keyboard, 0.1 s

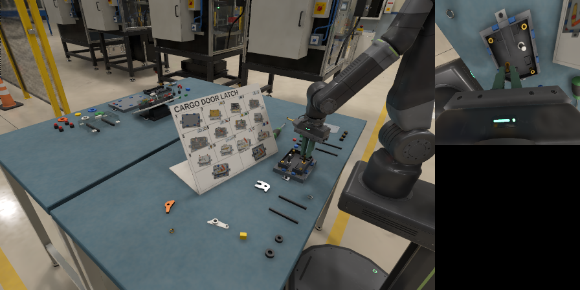R 340 483 755, 0 100 0, -61 0 79, 12. Base. Camera 553, 1 52 86, 100 -2 0

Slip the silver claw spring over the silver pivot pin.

> a6 r7 s20 e2 z4
